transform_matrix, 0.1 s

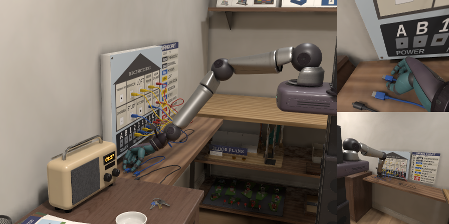R 721 227 14, 17 68 -72, 97 -24 0, 14, tips 16 26 124, 15 67 125, 6 44 74, -10 40 66, -22 39 60. Base. Camera 82 1604 624, 31 -92 -24, -95 -32 1
matrix: 0.171 0.971 0.166 0.721 0.697 -0.238 0.677 0.227 0.697 0.000 -0.717 0.014; gripper: 0.014; thumb: 0.016 0.026 0.124; index: 0.015 0.067 0.125; middle: 0.006 0.044 0.074; ring: -0.010 0.040 0.066; little: -0.022 0.039 0.060
base: 0.000 0.000 0.000

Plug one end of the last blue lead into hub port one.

matrix: 0.171 0.971 0.166 0.721 0.697 -0.239 0.676 0.227 0.696 0.000 -0.718 0.013; gripper: 0.013; thumb: 0.015 0.029 0.124; index: 0.015 0.065 0.125; little: -0.021 0.040 0.060
